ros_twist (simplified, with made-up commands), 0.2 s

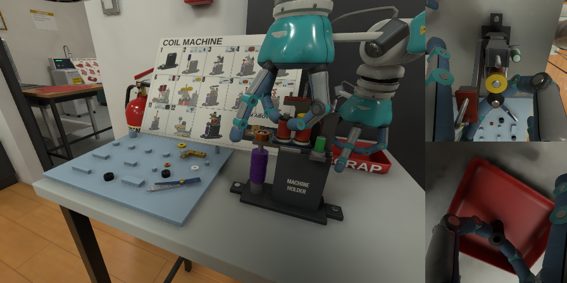R 627 -100 23, 13 4 -99, -32 -94 -8, 15, tips 0 -15 111, 87 0 115, 0 14 111, -90 0 114. L 431 37 127, -1 -1 -100, -70 -72 1, 14, tips 0 14 110, 81 0 120, 0 -13 111, -76 0 122. Base. Head 22 24. Camera 162 35 216, 85 34 -41, 37 -93 0

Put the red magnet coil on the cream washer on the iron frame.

right_twist: {linear: {x: 0.000, y: 0.000, z: 0.000}, angular: {x: 0.00, y: 0.00, z: 0.00}}
right_gripper: {position: 0.000}
right_thumb: {thumb_x: 0.000, thumb_y: 0.000, thumb_z: 0.000}
right_index: {index_x: 0.000, index_y: 0.000, index_z: 0.000}
right_middle: {middle_x: 0.000, middle_y: 0.000, middle_z: 0.000}
right_ring: {ring_x: 0.000, ring_y: 0.000, ring_z: 0.000}
left_twist: {linear: {x: 0.000, y: 0.000, z: 0.000}, angular: {x: 0.00, y: 0.00, z: 0.00}}
left_gripper: {position: 0.000}
left_thumb: {thumb_x: 0.000, thumb_y: 0.000, thumb_z: 0.000}
left_index: {index_x: 0.000, index_y: 0.000, index_z: 0.000}
left_middle: {middle_x: 0.000, middle_y: 0.000, middle_z: 0.000}
left_ring: {ring_x: 0.000, ring_y: 0.000, ring_z: 0.000}
cmd_vel: {linear: {x: 0.000, y: 0.000}, angular: {z: 0.00}}
head: {pan: 0.00, tilt: 0.00}
